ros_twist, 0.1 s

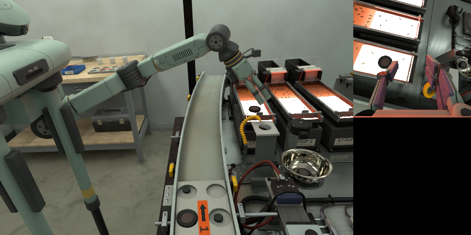R 259 -783 102, -1 -56 -83, -97 -18 13, 60. Camera -524 -579 444, 88 10 -47, 7 -99 -9

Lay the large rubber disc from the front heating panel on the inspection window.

twist: {linear: {x: 0.209, y: 0.004, z: -0.091}, angular: {x: 0.10, y: -0.04, z: 0.01}}
gripper: {position: 0.060}
